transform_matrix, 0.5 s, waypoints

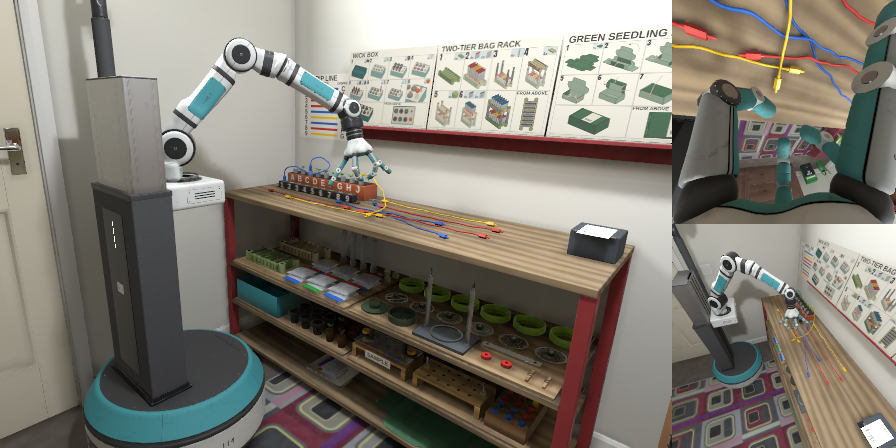R 568 -366 914, 1 -30 -95, -55 -80 24, 40, tips 0 -28 133, 113 -37 129, 16 22 132, -17 22 133, -113 -37 129. Base. Camera -622 -1312 1173, 71 65 -27, 68 -74 2
matrix: 0.837 -0.547 0.015 0.568 -0.518 -0.801 -0.301 -0.366 0.176 0.244 -0.954 0.914; gripper: 0.040; thumb: 0.000 -0.028 0.133; index: 0.113 -0.037 0.129; middle: 0.016 0.022 0.132; ring: -0.017 0.022 0.133; little: -0.113 -0.037 0.129
base: 0.000 0.000 0.000

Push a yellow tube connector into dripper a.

matrix: 0.483 -0.875 0.012 0.562 -0.873 -0.483 -0.072 -0.381 0.069 0.024 -0.997 0.893; index: 0.114 -0.037 0.128; little: -0.114 -0.037 0.128
